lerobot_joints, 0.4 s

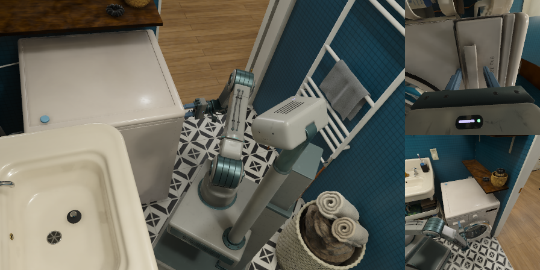R joints 73 66 4 94 64 95 -71, 397 -333 727, 71 71 0, 0 0 100, 50. Torso joints 375. Camera 20 724 2016, 14 -60 -79, -89 -43 17
{"j1.pos": 72.9, "j2.pos": 65.8, "j3.pos": 4.1, "j4.pos": 94.2, "j5.pos": 64.0, "j6.pos": 95.1, "j7.pos": -70.6, "grip.pos": 46, "t1.pos": 374.5}

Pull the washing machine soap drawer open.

{"j1.pos": 72.5, "j2.pos": 65.7, "j3.pos": 4.4, "j4.pos": 94.8, "j5.pos": 64.4, "j6.pos": 94.6, "j7.pos": -70.7, "grip.pos": 46, "t1.pos": 374.5}
